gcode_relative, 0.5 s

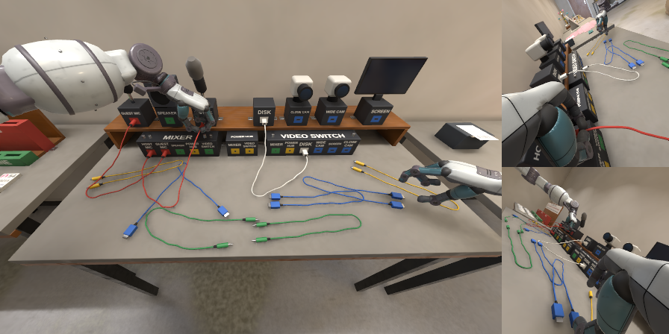R 566 -502 65, 30 40 -87, 52 69 50, 40, tips 22 17 145, 22 100 147, 9 54 93. L 790 189 128, -3 -1 -100, -16 99 -1, 0, tips 24 -46 133, 27 -67 135, 9 -56 80. Base. Head 0 45. Camera 247 0 480, 71 0 -71, 0 -100 0

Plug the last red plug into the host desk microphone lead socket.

T1 G91 G1 X0.0 Y0.0 Z0.0 A0.0 B0.0 C0.0 S39.7
T2 G91 G1 X9.3 Y-5.0 Z-1.2
